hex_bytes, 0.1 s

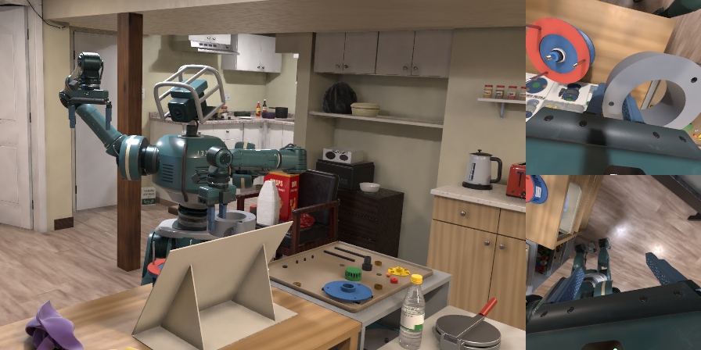R -571 185 1774, 0 100 0, -100 0 6, 110. L -118 444 1544, -1 100 1, 72 0 69, 29. Base. Camera 652, 1 18 98, 100 -5 0

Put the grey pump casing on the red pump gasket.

80080080080080080000082975C7C78088088ECDBB800800800
